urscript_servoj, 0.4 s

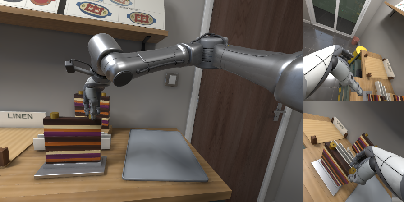R joints 97 55 -90 116 62 -79 101, 673 -124 214, 0 0 -100, 97 -23 0, 27, tips 15 29 134, 25 72 135, 6 73 136, -12 73 132. L joints 93 82 -59 125 -108 88 -23, 574 228 371, 64 -49 -59, -36 -87 33, 104, tips 9 10 133, 25 -112 135, 7 -113 135, -11 -113 131. Torso joints 716. Base. Camera 195 89 386, 66 -72 -21, -72 -69 9
servoj([1.6846, 0.9560, -1.5661, 2.0311, 1.0801, -1.3795, 1.7565]) # right
rq_move(188) # right
set_thumb([0.015, 0.029, 0.134]) # right
set_index([0.025, 0.072, 0.135]) # right
set_middle([0.006, 0.073, 0.136]) # right
set_ring([-0.012, 0.073, 0.132]) # right
servoj([1.6158, 1.4347, -1.0282, 2.1775, -1.8834, 1.5356, -0.3954]) # left
rq_move(0) # left
set_thumb([0.009, 0.010, 0.133]) # left
set_index([0.025, -0.112, 0.135]) # left
set_middle([0.007, -0.113, 0.135]) # left
set_ring([-0.011, -0.113, 0.131]) # left
set_torso([0.716])
set_base([0.000, 0.000, 0.0000])

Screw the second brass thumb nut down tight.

servoj([1.6819, 0.9594, -1.5634, 2.0308, 1.0814, -1.3748, 1.7562]) # right
rq_move(244) # right
set_thumb([0.016, 0.038, 0.134]) # right
set_index([0.025, 0.064, 0.135]) # right
set_middle([0.006, 0.062, 0.135]) # right
set_ring([-0.012, 0.066, 0.132]) # right
set_base([0.000, 0.000, -0.0007])
